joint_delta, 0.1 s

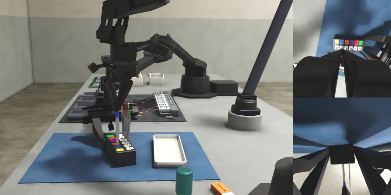R joints 52 64 40 59 48 -79, 392 159 15, -15 83 -54, -99 -17 2, 46. L joints 35 8 98 1 73 -128, 377 243 130, 0 -2 -100, 30 -95 2, 1. Camera 346 893 301, -5 -97 -23, -100 5 1

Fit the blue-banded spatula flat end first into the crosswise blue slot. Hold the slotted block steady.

R500500500500500500496 L497501502500500498509
